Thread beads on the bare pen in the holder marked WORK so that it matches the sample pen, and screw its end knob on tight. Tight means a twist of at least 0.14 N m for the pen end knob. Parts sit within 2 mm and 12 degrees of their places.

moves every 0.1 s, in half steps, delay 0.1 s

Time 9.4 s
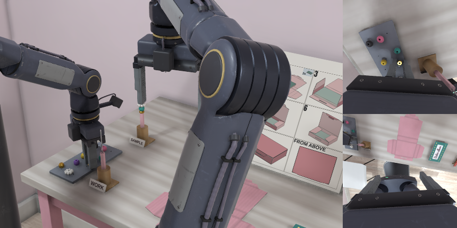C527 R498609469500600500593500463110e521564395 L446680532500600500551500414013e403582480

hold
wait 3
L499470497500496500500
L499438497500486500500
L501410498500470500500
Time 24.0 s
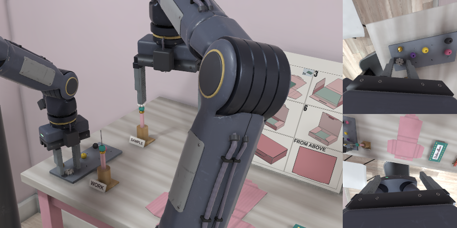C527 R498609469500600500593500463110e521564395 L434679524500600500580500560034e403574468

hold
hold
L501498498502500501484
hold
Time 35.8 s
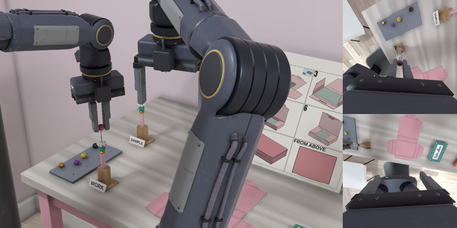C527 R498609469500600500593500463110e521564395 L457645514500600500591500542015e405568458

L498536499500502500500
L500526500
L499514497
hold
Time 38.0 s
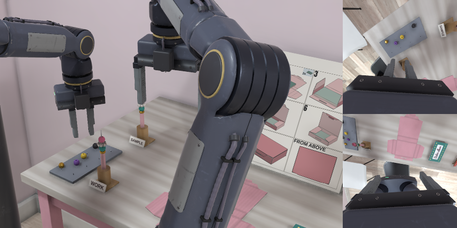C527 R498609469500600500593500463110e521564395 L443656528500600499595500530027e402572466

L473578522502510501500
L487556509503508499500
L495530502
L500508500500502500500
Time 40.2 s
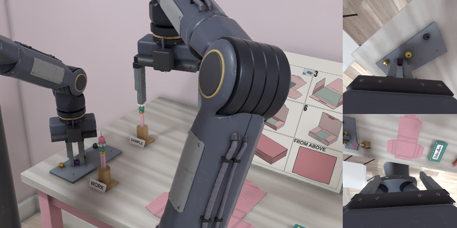C527 R498609469500600500593500463110e521564395 L437680533500600500598500522014e405579476

hold
hold
L501468498
L503438495
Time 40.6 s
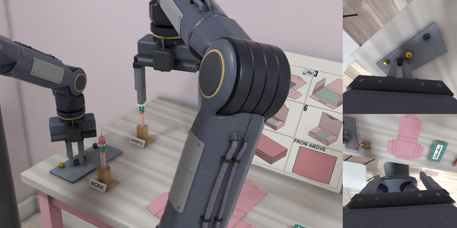C527 R498609469500600500593500463110e521564395 L437680534500600499598500522014e404579476

L511412487
L520406478500502500500
L530402470
L536408464500502500500
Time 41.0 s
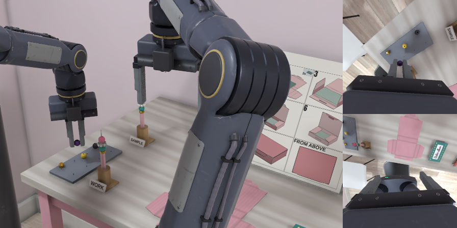C527 R498609469500600500593500463110e521564395 L440662531500600500598500521014e402574470

L540412460
L545418455
L550426449500502500500
L553442448
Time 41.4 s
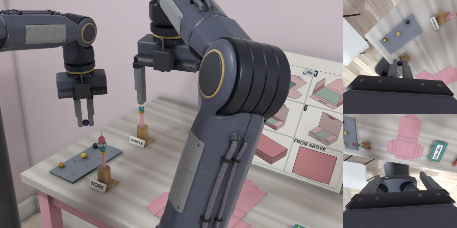C527 R498609469500600500593500463110e521564395 L448644523500600500598500520014e402570462

L545472455
L536494464
L520504478
hold
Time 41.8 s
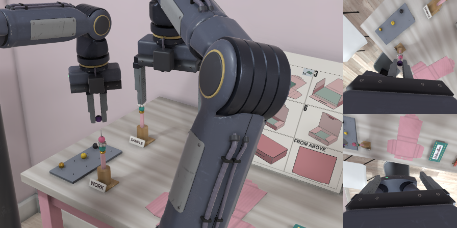C527 R498609469500600500593500463110e521564395 L457639514500600500598500520014e403568458

hold
hold
L498512499
L499526497
L498528499
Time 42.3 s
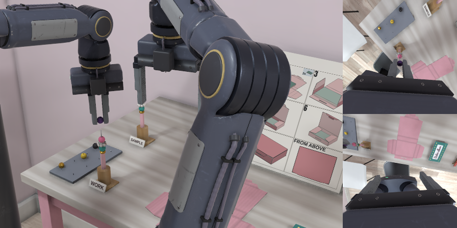C527 R498609469500600500593500463110e521564395 L457640514500600500598500520014e403568458

L498520499
L498516499
L499518497
L498520499
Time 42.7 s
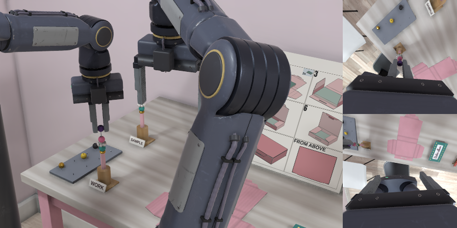C527 R498609469500600500593500463110e521564395 L457645514500600500598500520014e404568459

L498518499
L498510499
hold
L499500497
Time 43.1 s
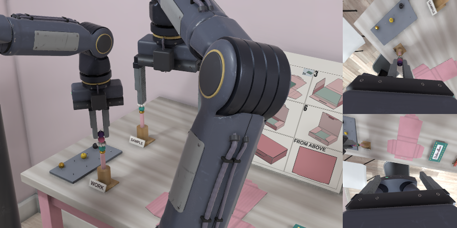C527 R498609469500600500593500463110e521564395 L457649514500600500598500520014e404569460

hold
L499500497500500500514
L499500497500500500513
hold
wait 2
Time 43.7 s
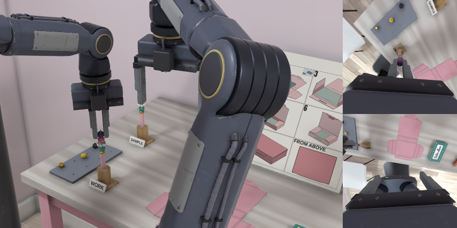C527 R498609469500600500593500463110e521564395 L457649514500600500598500520020e404569460

hold
hold
hold
L497464501
L488438505500502500500
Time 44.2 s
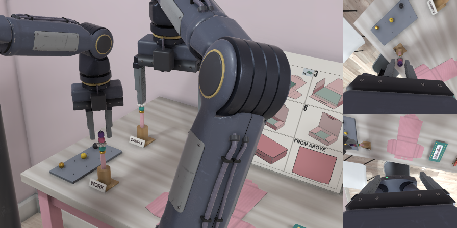C527 R498609469500600500593500463110e521564395 L457649514500600500598500520027e404569460

L457450523
L424492540
L411538549
L420566545500502500500
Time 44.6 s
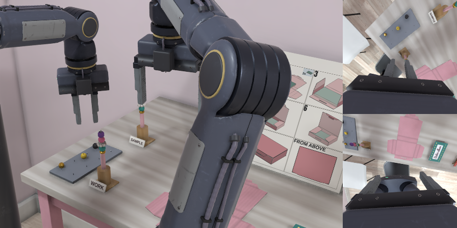C527 R498609469500600500593500463110e521564395 L447643520500600500598500519027e400568459

L432584538
L439592532
L451594527502502501500
L459588520
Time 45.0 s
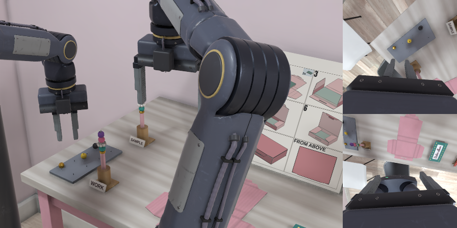C527 R498609469500600500593500463110e521564395 L433660528500600500598500518027e398571464

L473570513
L482548509
L492524503
L496506500500500500500
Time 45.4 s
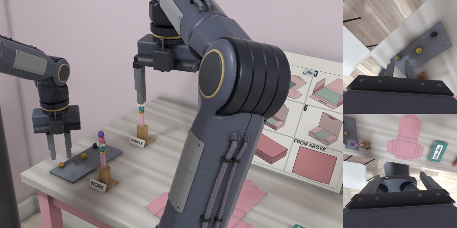C527 R498609469500600500593500463110e521564395 L428673531500600500599500517027e398575470

hold
hold
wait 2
L501510498
L499522497
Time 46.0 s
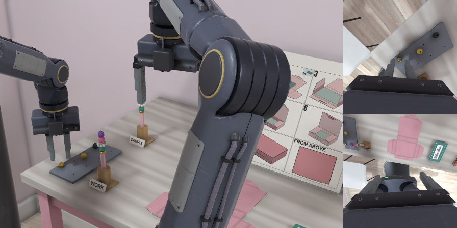C527 R498609469500600500593500463110e521564395 L428674531500600500599500517027e398575470

L499528497
L499522497
L499514497
L499508497
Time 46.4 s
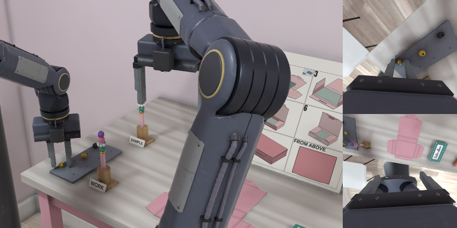C527 R498609469500600500593500463110e521564395 L428679531500600500599500517027e399576472

hold
L501500498
L501498498500500500483
hold
hold
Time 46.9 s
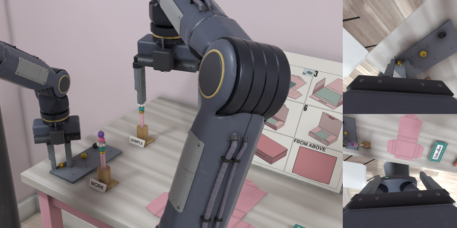C527 R498609469500600500593500463110e521564395 L428680531500600500599500517027e400576473

hold
hold
hold
L499468497500488500500
L501436498500470500500
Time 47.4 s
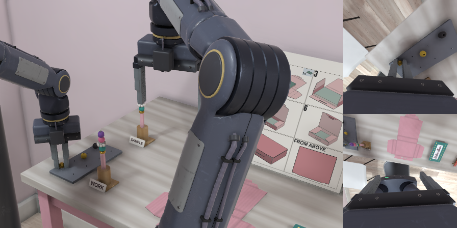C527 R498609469500600500593500463110e521564395 L428680531500600500599500517013e400576473

L504410497502440501500
L507406495500414500500
L514406489500402500500
L522404487500396500500
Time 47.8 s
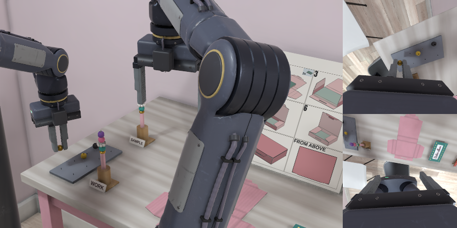C527 R498609469500600500593500463110e521564395 L428665530500600500585500552013e399572466

L535412479500396500500
L546424471500396500500e512486472
L561442463500398500500
L571456457500396500500
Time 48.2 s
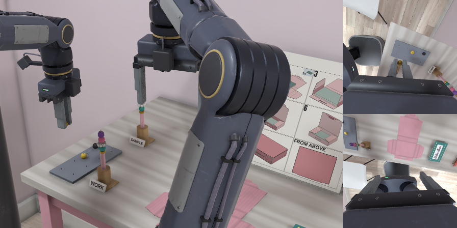C527 R498609469500600500593500463110e521564395 L435647527500600500528500596013e401568458

L577476453500398500500
L580486452500398500500
L567492460500416500500
L552490468500434500500
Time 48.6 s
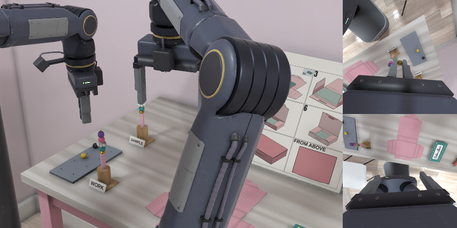C527 R498609469500600500593500463110e521564395 L450641518500600500458500591013e408566454

L527494482501462498500
hold
L499500497498498499500
hold
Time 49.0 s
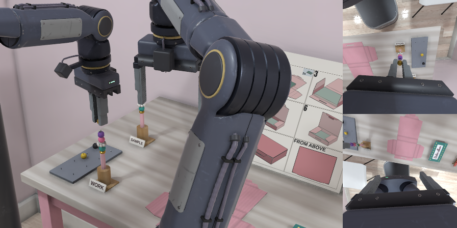C527 R499609469500600500593500463110e521564395 L457640514500600500432500573013e411566451

hold
L498512499
L498524499
L500524500
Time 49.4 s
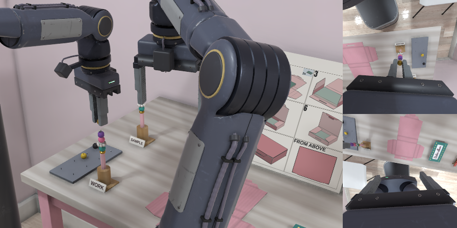C527 R498609469500600500593500463110e521564395 L457640514500600500432500574013e412566452

L500514500
L498508499
L499508497
hold
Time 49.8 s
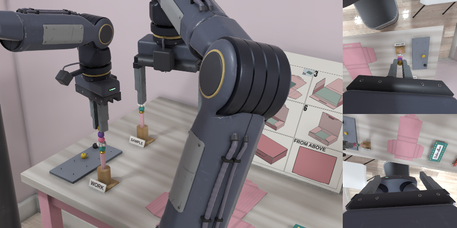C527 R498609469500600500593500463110e521564395 L457644514500600499432500574013e412566453

hold
hold
R496510509505492503460 L499500497500550500500
R490522520511482505460 L499500497500600500500
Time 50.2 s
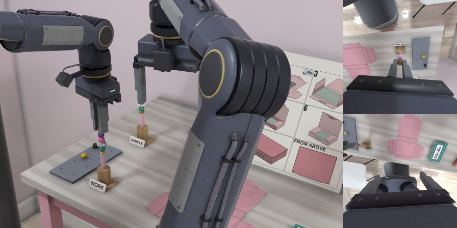C527 R498609469500600500593500463110e521564395 L457645514500600500434500575013e413566453

R487532527515476510460 L499500497500626500500
R485534530517472511460 L499500497501626498500
R484538532519470512460 L499500497501626498500
R482542536521466512460 L499500497500626500500
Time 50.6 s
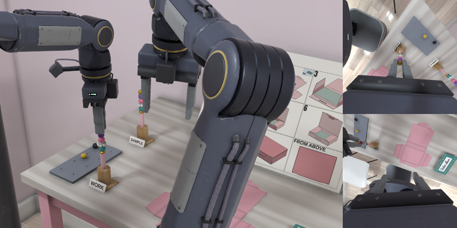C527 R496616475492599510598509481070e522565394 L457645514500600500514500599013e409567455

R480546539522464513464 L499500497499628502500
R478546540524462514500 L499500497500626500500
R477548542524460514500 L498500499500626500500
R477550542526458515500 L498500499500628500500
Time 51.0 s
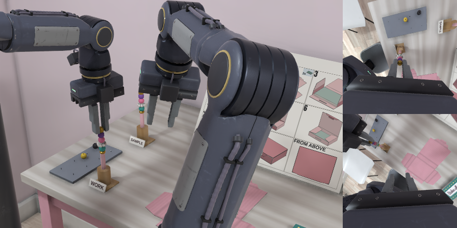C527 R492626483479595521598520509031e523565395 L457645514500600500586500551013e405568458

R473554545528458516500 L500500500500628500500
R471554544528456516500 L499500497500628500500
R471552544528456516500 L499500497500628500500
R472552542528456516500 L498500499500626500500
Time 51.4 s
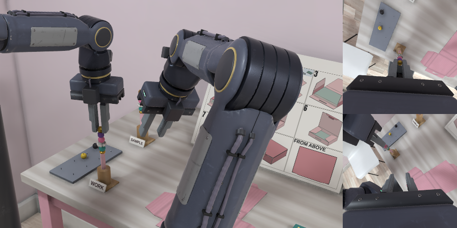C527 R487637493461587529587525542031e526567400 L457645514500600500593500463013e402569460

R471554541528456516500 L498500499500626500500
R469554540527454518500 L498500499500628500500
R468548538525456517500 L501500498500626500500
R469548536526458515500 L501500498500628500500
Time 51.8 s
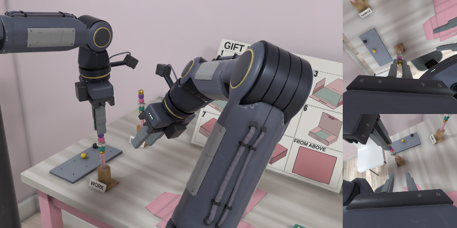C527 R481648502442576529566523571031e533573412 L457645514500600500529500404013e399570463

R468548533526460515500 L499500497500628500500
R468544529524462514500 L499500497500626500500
R469542527522462513500 L499500497500626500500
R468538524522464513500 L501500498500628500500
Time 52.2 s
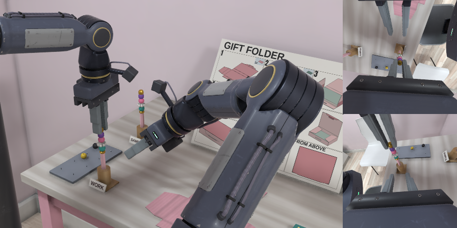C527 R474658508427565522541515590031e541585427 L457645514500600500443500418013e397572466

R468536520521468512500 L501500498500626500500
R468532515519472512500 L501500498501626498500
R467524508515474510500 L499500497501628498500
R470518505514478507500 L498500499500620500500
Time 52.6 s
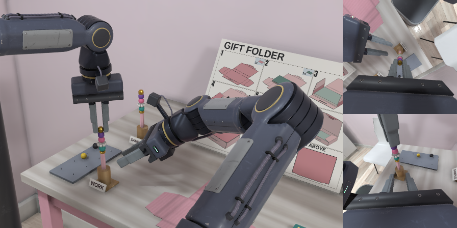C527 R468665513418556513518504598031e546599439 L457645514500600500400500493013e394574469

R481510502509488504500 L499500497500578500500
R493504501504496502500 L501500498500532500500
hold
hold
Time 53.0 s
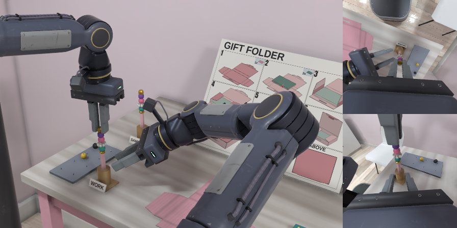C527 R464667513416553509511500599031e546606443 L457645514500600500408500539013e392576470

R499498497
hold
R496498498 L499500497500500500511
R492498498
R483498498 L499500497500474500500
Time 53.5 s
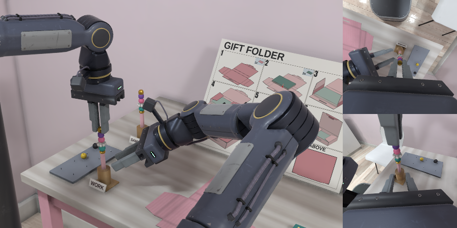C527 R464667513416553509511500599031e546605443 L457645514500600500408500538012e393576471

R474498498 L498500499500426500500
R470496498 L499498497501388498500
R470496498 L499496497501374498500
R473496500 L499496497500372500500
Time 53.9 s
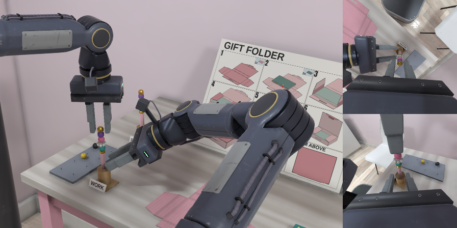C527 R460667514416553509511500599031e544605445 L457646514500600500400500496023e394574469

R478498500 L500498500500370500500
R487498500 L501500498500370500500
R494500499 L499498497500374500500
R496498498 L499498497500372500500
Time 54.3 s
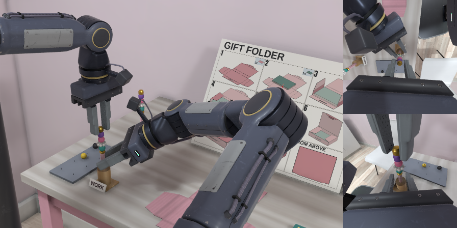C527 R455666514416553509511500599031e542605446 L457645514500600500441500419023e396572466

L499498497500374500500
R499498497500500500468 L501498498500372500500
L501498498500372500500
L501498498500372500500
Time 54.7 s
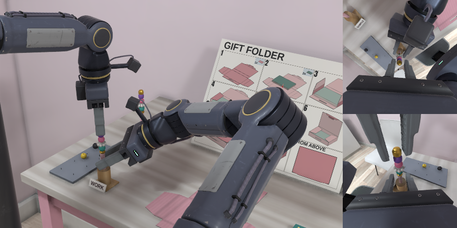C527 R455666514416553509511500599031e542605446 L457645514500600500527500404023e399570463

L499498497500374500500
L499498497500374500500
L499498497500374500500
L501498498500372500500
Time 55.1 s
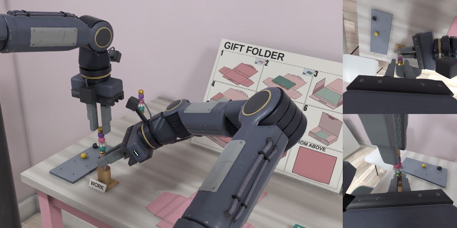C527 R455666514416553509511500599009e542605446 L457645514500600500592500462023e402569460

L501498498500372500500
L501500498500372500500
L499500497500374500500
L498498499500372500500
